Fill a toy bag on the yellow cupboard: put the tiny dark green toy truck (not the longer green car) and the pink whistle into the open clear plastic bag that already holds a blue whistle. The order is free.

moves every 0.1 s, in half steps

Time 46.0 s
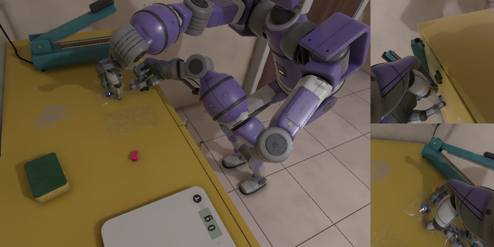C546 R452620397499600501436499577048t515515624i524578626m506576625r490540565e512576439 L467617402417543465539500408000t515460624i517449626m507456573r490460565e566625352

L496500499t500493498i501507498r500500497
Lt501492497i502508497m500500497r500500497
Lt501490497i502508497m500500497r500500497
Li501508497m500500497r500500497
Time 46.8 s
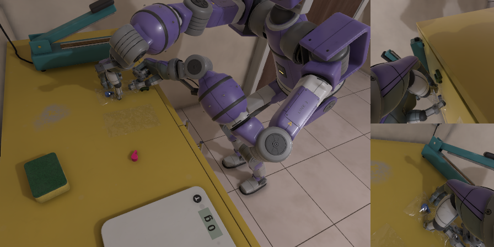C546 R452620397499600501436499577048t515515624i524578626m506576625r490540565e512576439 L466618402417543465539500408000t515460624i517449625m507456565r490459558e565624352

L485500494t501495499i501504499m500499500r500499500
L487502494t501494499i501507498m500500502r500500501
Lt501491497i501509497m500500501r500500501
Lr500499500
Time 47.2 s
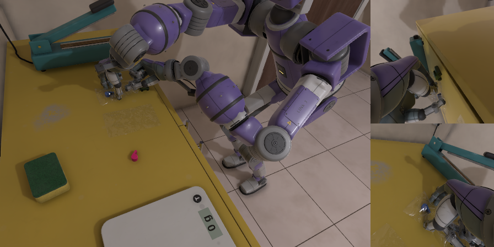C546 R452620397499600501436499577048t515515624i524578626m506576625r490540565e512576439 L464618401417543465539500408000t515460625i517450625m507456566r490458559e564624352

Lm500500499r500499499
Lm500500498
Lt501492498i501507498m500500499
Lt501503500i500495501m500501502r500501502
L500500500t500519500i498479502m500501507r500502506
Lt501525500i498468501m500501508r500502507
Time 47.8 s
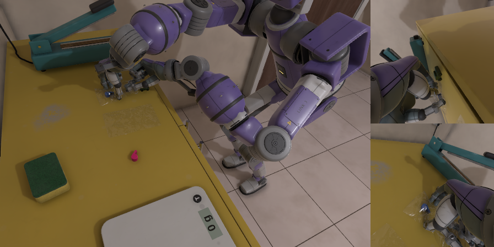C546 R452620397499600501436499577047t515515624i524578625m506576625r490540565e512576439 L464618401417543465539500408006t515470625i516440627m507457570r490459562e564624352

Lt500525499m499500506r500501505
Lt501521499i500478497r500500503
Lt500522499i500480497m500499502
Lt499524499i499479497
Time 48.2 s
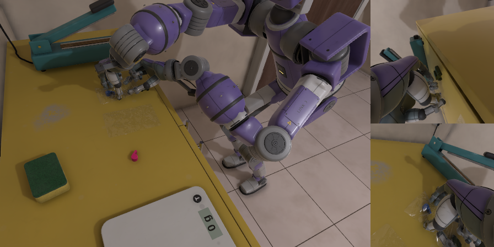C546 R452620397499600501436499577048t514515624i524578625m506576625r490540565e512576439 L464618401417543465539500408021t516478623i516428624m506456574r490460566e564624352

Lt499524499i499478498m500500501
Lt498526499i498476498
Lt498527499i498474499
Lt498528498i498472498
Lt499529497i498470498
L502500501i498469497
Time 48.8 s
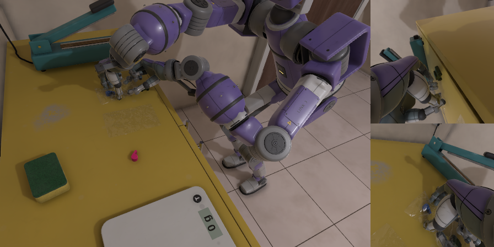C546 R452620397499600501436499577048t514515624i524578625m506576625r490540565e512576439 L464618401417543465539500408022t516479624i516427624m506456575r490460566e564624352

Lt499522499i499481500m500500499
L504500501t499515501i499489501
L507500504t499513501i499491501
L511500505t499511501i499492501
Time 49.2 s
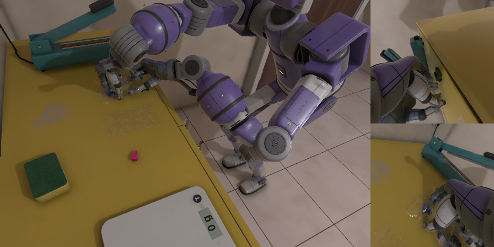C546 R452620397499600501436499577047t514514624i524577625m506576625r490540565e512576439 L465618401417543465539500408023t515479625i516427625m506456574r490460566e565624352

L512498503t500510500i499500500
L514496504t500502499i500508499m500500498r500500498
L515496504t500501499m500500497r500500497
L515496506m500500497r500500497
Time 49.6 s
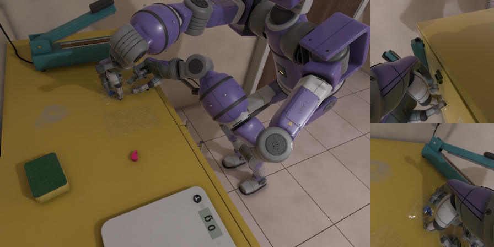C546 R452620397500600501436499577047t513514624i523576625m506576625r490540565e512576439 L468617402417543465539500408021t515480624i516433624m506456572r490460564e566625352

L513496506
L513498506t500501501i499500501
L517498505
L519496507m500500501r500500501
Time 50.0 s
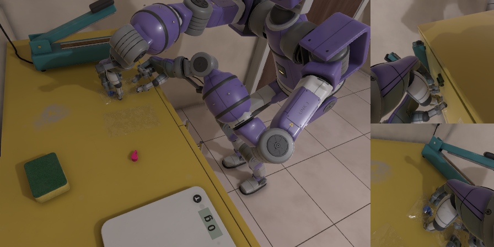C546 R452620397500600501436499577047t513514624i523576625m506576625r490540565e512576439 L471617403417543465539500408022t515482625i515433625m506456570r490460563e567625351

L521492508501500498500t500499500i500502500
L526484511502500492500i500503500m500500502
L530480512503500488500t500498500i500493500m500500502r500500502
L528482512505500489500t500504500m500500502r500500502
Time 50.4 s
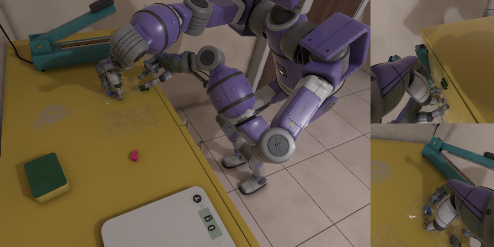C546 R452620397500600501436499577047t513514624i523576625m506576625r490540565e512576439 L476614406419546465539499408021t515481625i515433625m506457572r490460564e566624351

L520488510504500493500t500507500i500486500m500500502
L509494505501500496500i500491500
L502498501i500493500
hold
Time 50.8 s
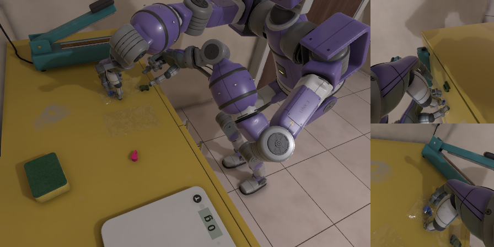C546 R452620397500600501436499577047t513514624i523576625m506576625r490540565e512576439 L479612407420550466539499408034t515487625i515420625m506457574r490460566e565622351

hold
L498506499t500494500i500504500
L497514497500502500500t500493500i500505500
L495522496499506502500i500505500
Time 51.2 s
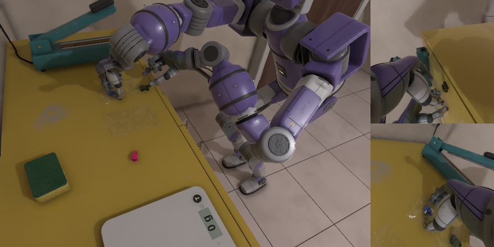C546 R452620397499600501436499577047t513514624i523576625m506576625r490540565e512576439 L479614407420550467538499407027t515482625i515423626m506457574r490460566e566623350

L495528495499506502500t500496500i500505500
L495530496499504502500
L495526496t501493499i501507499m500500497r500500498
L496520499500502500500t500499500i500502500m500499500r500500501
